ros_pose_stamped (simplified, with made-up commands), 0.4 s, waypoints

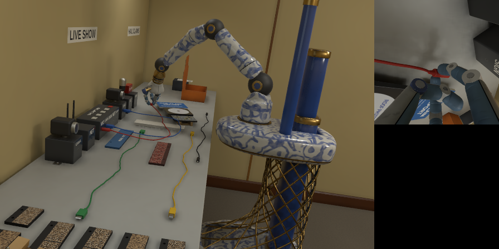R 596 -260 50, 20 -37 -91, 45 -78 42, 19, tips 0 28 102, 11 4 146, -12 4 147. Base. Camera 254 1697 508, 7 -96 -27, -99 -10 12
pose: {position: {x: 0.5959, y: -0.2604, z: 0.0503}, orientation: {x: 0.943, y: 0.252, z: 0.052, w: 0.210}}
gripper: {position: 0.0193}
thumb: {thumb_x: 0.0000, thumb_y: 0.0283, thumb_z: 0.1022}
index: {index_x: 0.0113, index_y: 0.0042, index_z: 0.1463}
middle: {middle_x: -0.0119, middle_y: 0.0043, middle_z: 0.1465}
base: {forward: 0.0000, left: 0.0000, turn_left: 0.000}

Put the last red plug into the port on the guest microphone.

pose: {position: {x: 0.6003, y: -0.2503, z: 0.0574}, orientation: {x: 0.894, y: 0.393, z: 0.084, w: 0.197}}
gripper: {position: 0.0043}
thumb: {thumb_x: 0.0000, thumb_y: 0.0283, thumb_z: 0.1019}
index: {index_x: -0.0031, index_y: 0.0020, index_z: 0.1391}
middle: {middle_x: 0.0021, middle_y: 0.0021, middle_z: 0.1397}
